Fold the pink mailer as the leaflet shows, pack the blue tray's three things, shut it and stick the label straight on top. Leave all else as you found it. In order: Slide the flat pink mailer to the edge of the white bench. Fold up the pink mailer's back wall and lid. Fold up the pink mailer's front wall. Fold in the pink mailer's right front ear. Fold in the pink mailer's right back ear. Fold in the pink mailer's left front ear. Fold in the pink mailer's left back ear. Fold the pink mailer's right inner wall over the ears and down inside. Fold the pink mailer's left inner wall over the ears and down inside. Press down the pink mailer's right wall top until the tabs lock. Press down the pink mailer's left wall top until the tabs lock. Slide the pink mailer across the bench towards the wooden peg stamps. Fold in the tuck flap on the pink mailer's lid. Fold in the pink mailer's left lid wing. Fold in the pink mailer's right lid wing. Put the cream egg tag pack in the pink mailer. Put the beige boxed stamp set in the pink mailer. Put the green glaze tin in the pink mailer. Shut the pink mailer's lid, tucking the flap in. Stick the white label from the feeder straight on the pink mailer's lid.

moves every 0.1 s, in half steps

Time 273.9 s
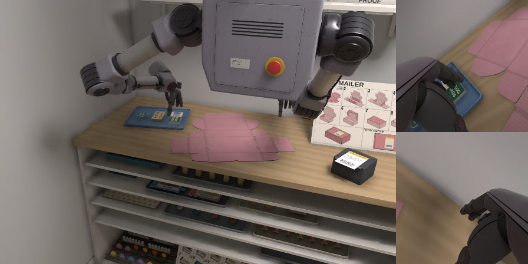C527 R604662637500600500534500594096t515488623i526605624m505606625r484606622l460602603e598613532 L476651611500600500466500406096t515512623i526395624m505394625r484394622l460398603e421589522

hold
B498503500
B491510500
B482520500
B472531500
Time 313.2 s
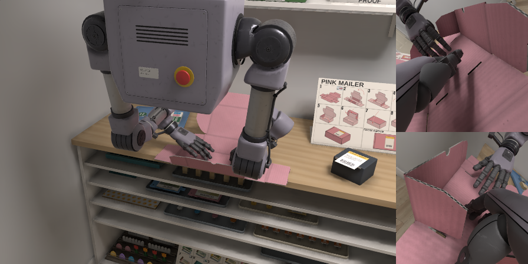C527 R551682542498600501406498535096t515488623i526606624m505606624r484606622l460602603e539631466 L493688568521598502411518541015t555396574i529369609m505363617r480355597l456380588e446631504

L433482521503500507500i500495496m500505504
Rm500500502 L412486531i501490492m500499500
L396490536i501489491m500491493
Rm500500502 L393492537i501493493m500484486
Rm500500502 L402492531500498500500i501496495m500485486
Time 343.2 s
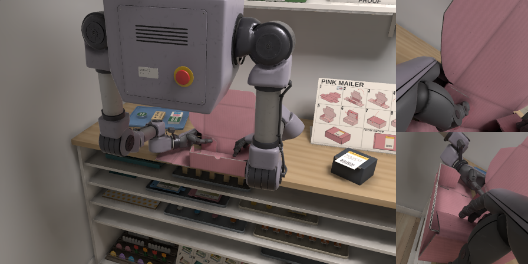C527 R550673539478598503422481559087t515498626i525597626m505601625r484604621l461597606e547632452 L516672574594519471469513406002t517452619i522433625m505435624r488438622l469438610e438632497

R504504501505482496500r500498500
R503504500504482498500l500502499
R500506500504484498500t500501500
R500506500504484498500r500498501l499502499
R500506500504486498500l499503499
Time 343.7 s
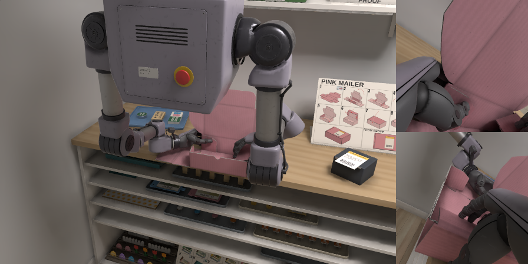C527 R551673540480598504413480546084t515500626i525597626m505601625r484601622l461599605e549632456 L516672574594519471469513406002t517452619i522433625m505435624r488438622l469438610e438632497

R501506498503488500500t500501500m500498500
R500504500503490500500i500498500
R497504500503492500500r500501500l500499501
R494506501504492501500
R496506499504492501500t500501500i500498500m500499500 Lt500474483
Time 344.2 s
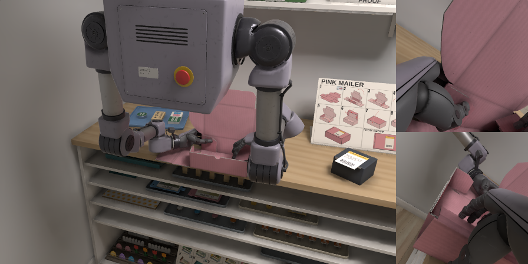C527 R550674541479598506410478538082t515501626i525596626m505599625r484601622l461598605e550631459 L516672574594519471469513406002t517452619i522433625m505435624r488438622l469438610e438632497

R496506499503492500500l500501499
R496506499503492500500m500499500r500501500l499502499
R496508499502494501500i500498500m500499500l499503498
R497508500502494501500m500499500
R500510500500494500500t500501500i500498500m500499500l500499500
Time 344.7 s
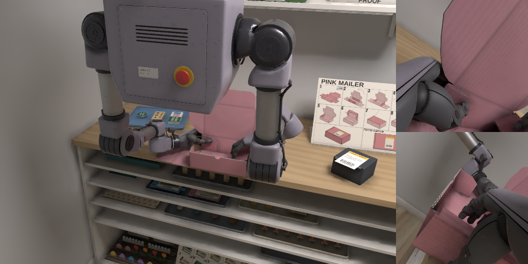C527 R549676541478597507408477532080t515502626i525595626m505598625r484602622l461599605e550631461 L516672574594519471469513406002t517452619i522433625m505435624r488438622l469438610e438632497

R501512498500492497500m500499500r500501500l500498501
R504516498497492498500i500498500l500498501
R504518498495494497500m500499500l500498501
R506520499493494493500r500501500
R507518497494492488500t500501499i500498500m500499500
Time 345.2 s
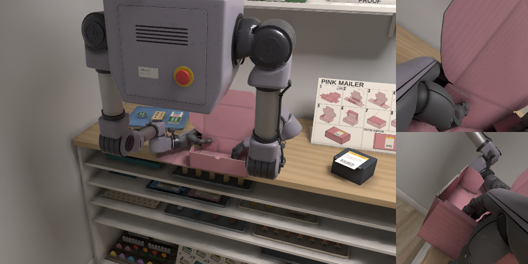C527 R550680541481598502405481527078t515503626i525595626m505597625r484604622l462595607e549631465 L516672574594519471469513406002t517452619i522433625m505435624r488438622l469438610e438632497

R507510497494492488500
R510504497495494489500t500502500i500496501m500499500
R510498497496496492500t500504500i500494501m500497500
R512496496496498495500t500506500i499493501m500496500
R510496497497498498500
